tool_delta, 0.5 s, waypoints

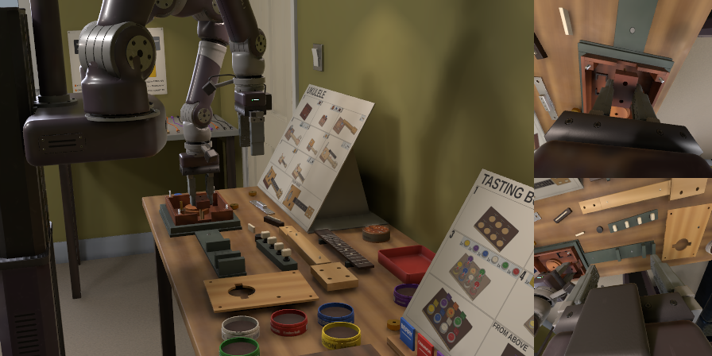R -43 293 1487, 0 100 0, 27 0 -96, 94. L -184 473 1699, 0 100 0, -96 0 -26, 34. Base. Camera 549, -1 24 97, 100 3 0

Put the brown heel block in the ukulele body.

R500500500500500500500 L500500511500500500496 B500500500
